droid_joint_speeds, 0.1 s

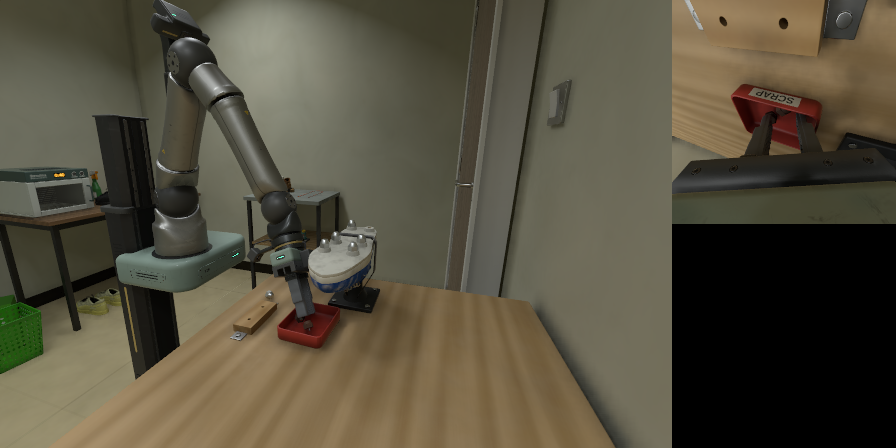R joints 30 28 17 125 -102 20 74, 523 -190 29, 42 -35 -84, 0 92 -39, 30. Torso joints 448. Base. Camera 742 -694 348, -29 92 -25, 95 30 1

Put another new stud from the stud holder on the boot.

[-0.04, -0.30, -0.06, -0.05, 1.18, -0.14, -1.11, 0.73, -0.001, 0.000, 0.000, 0.00]
